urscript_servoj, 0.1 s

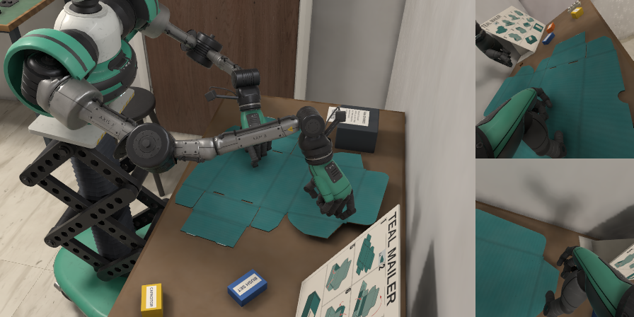R joints 75 20 -46 53 32 -88 48, 681 -229 70, -22 10 -97, 84 -49 -24, 35, tips 15 13 111, 15 82 112, 6 44 74, -10 40 66, -21 39 59. L joints 48 30 -55 106 55 -67 -7, 461 -12 1, 0 0 -100, -45 89 0, 32, tips 16 -14 108, 15 -80 109, 6 -43 74, -10 -41 66, -21 -39 60. Torso joints 228. Base. Camera 686 -1053 861, -19 76 -63, 97 23 -2
servoj([1.3097, 0.3488, -0.8000, 0.9256, 0.5658, -1.5385, 0.8374]) # right
rq_move(162) # right
set_thumb([0.015, 0.013, 0.111]) # right
set_index([0.015, 0.082, 0.112]) # right
set_middle([0.006, 0.044, 0.074]) # right
set_ring([-0.010, 0.040, 0.066]) # right
set_little([-0.021, 0.039, 0.059]) # right
servoj([0.8463, 0.5246, -0.9522, 1.8488, 0.9522, -1.1715, -0.1142]) # left
rq_move(170) # left
set_thumb([0.016, -0.014, 0.108]) # left
set_index([0.015, -0.080, 0.109]) # left
set_middle([0.006, -0.043, 0.074]) # left
set_ring([-0.010, -0.041, 0.066]) # left
set_little([-0.021, -0.039, 0.060]) # left
set_torso([0.228])
set_base([0.000, 0.000, 0.0000])

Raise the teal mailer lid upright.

servoj([1.2742, 0.3405, -0.8291, 0.8993, 0.4915, -1.4130, 0.8789]) # right
rq_move(160) # right
set_thumb([0.015, 0.012, 0.112]) # right
set_index([0.015, 0.082, 0.113]) # right
set_middle([0.006, 0.044, 0.075]) # right
set_ring([-0.010, 0.041, 0.066]) # right
servoj([0.8412, 0.5180, -0.9605, 1.8253, 0.9489, -1.1623, -0.1241]) # left
rq_move(171) # left
set_thumb([0.016, -0.017, 0.109]) # left
set_index([0.014, -0.084, 0.111]) # left
set_middle([0.006, -0.043, 0.075]) # left
set_little([-0.021, -0.039, 0.059]) # left
set_base([0.000, 0.000, 0.0001])
